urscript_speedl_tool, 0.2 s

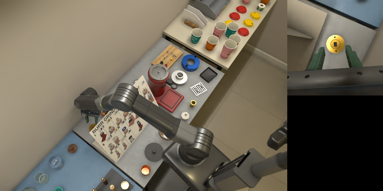R -283 1355 537, -5 94 -33, -99 0 16, 46. Base. Camera 1450, 3 88 47, 100 -3 0

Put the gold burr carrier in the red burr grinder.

speedl(in_tool([-0.021, -0.002, 0.038, 0.00, 0.00, 0.00]), a=5)
rq_move(149)
set_base([0.000, 0.000, 0.00])
